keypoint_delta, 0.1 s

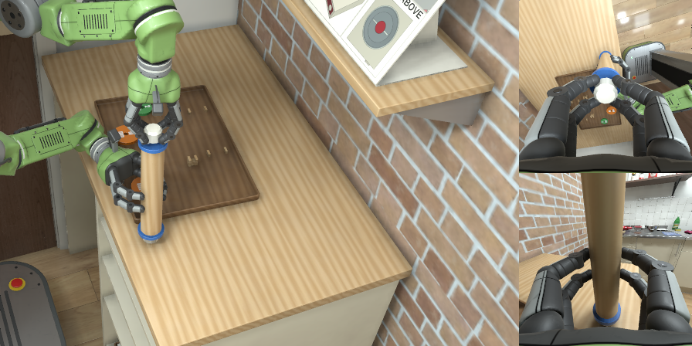R -90 1135 1040, 68 -3 -73, -73 0 -68, 38, tips 19 -26 146, 18 27 146, -18 27 146, -18 -26 146. L -88 955 1040, 0 100 0, -99 0 -15, 17, tips 18 16 147, 18 -16 147, -18 -13 146, -18 13 146. Base. Camera 1272, 8 71 70, 99 -12 0

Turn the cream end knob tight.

R500503499488502488509501508t500527489i499463484m499463484r499536484 L501501500516500505484500495t500486494i500521491m500516492r500484492 B500500500
